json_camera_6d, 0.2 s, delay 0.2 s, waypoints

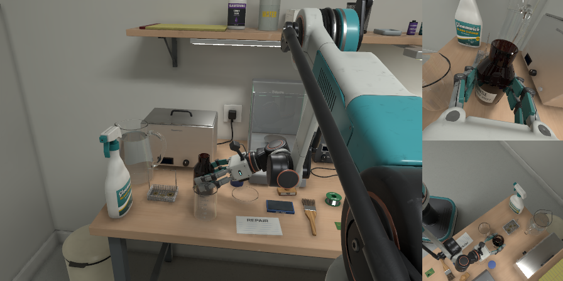R -22 120 994, -90 31 29, 15 -40 90, 69. Camera 583, 2 -91 -41
{"arm": {"position": [-0.022, 0.120, 0.994], "rotation": [-0.397, -0.862, -0.316, 0.154, -0.402, 0.903], "gripper": 0.069}}

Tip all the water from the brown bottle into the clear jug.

{"arm": {"position": [-0.023, 0.130, 0.997], "rotation": [-0.400, -0.860, -0.316, 0.151, -0.402, 0.903], "gripper": 0.083}}
